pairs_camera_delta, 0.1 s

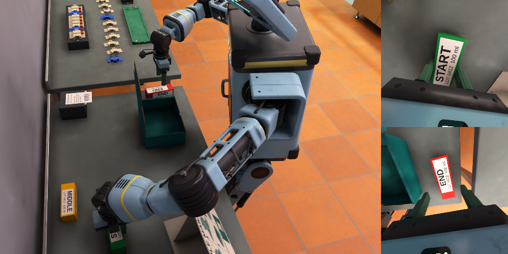R -141 -236 1588, -5 71 70, -34 -67 65, 75. L -252 352 1105, -6 71 70, 95 -18 26, 47. Base. Camera 1876, 6 -70 -71

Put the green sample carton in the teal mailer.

R: position x=+0 y=+0 z=+0 | L: position x=+0 y=-5 z=-5 grip=-2 | base forward=+0 left=+0 turn_left=+0.0
